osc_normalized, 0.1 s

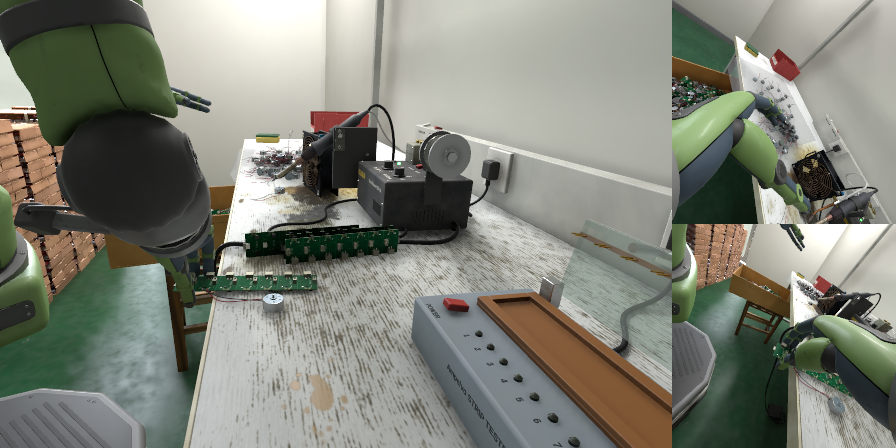R 206 -462 -3, 16 19 -97, 75 61 24, 38, tips 19 57 144, 23 110 144, 6 110 144. L 564 -33 195, 52 -80 -29, -81 -57 12, 118, tips 15 27 141, 23 -110 144, 6 -110 144. Camera -37 -829 246, 78 53 -33, 56 -83 2

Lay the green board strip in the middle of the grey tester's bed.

[-0.002, 0.000, -0.006, 0.002, 0.002, -0.042, 0.36, 0.000, 0.000, 0.000, 0.000, 0.000, 0.000, 0.000, 0.000, 0.000, 0.000, 0.000, 0.000, 0.000, 0.000, 0.000, -1.00, 0.000, 0.000, 0.000, 0.000, 0.000, 0.000, 0.000, 0.000, 0.000]
